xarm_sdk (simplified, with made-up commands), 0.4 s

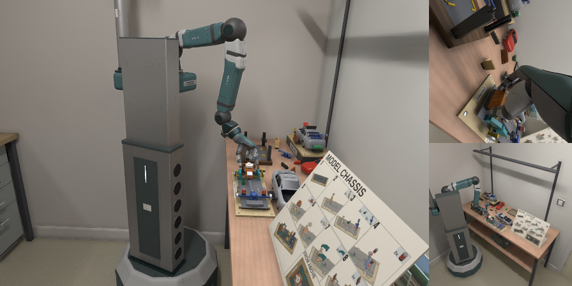R -1 -431 52, -43 -21 -88, 43 -90 0, 27, tips 9 18 124, 17 74 125, 6 45 63. Base. Camera -1115 -799 539, 86 41 -32, 44 -90 3
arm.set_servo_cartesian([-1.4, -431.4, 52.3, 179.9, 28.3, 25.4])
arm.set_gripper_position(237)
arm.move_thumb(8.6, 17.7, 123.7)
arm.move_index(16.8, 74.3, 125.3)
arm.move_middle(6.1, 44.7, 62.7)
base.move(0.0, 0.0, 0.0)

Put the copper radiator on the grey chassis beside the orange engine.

arm.set_servo_cartesian([-7.6, -433.9, 50.2, 180.5, 27.8, 25.0])
arm.set_gripper_position(221)
arm.move_thumb(8.9, 16.7, 123.7)
arm.move_index(16.3, 75.4, 125.3)
